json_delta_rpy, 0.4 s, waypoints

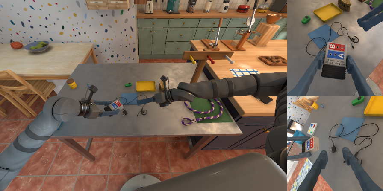R 486 -111 115, 45 67 -59, 42 -75 -52, 40. L 490 57 110, 39 -61 -70, -87 -49 -6, 54. Camera 97 -19 606, 65 -17 -74, -25 -97 0

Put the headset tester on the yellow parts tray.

{"right": {"position": {"x": -6.7, "y": -40.4, "z": 16.0}, "rotation": {"roll": -12.5, "pitch": -12.9, "yaw": 8.4}}, "left": {"position": {"x": 72.6, "y": -78.2, "z": -3.0}, "rotation": {"roll": -0.8, "pitch": 0.8, "yaw": -4.3}, "grip": 0.36}}
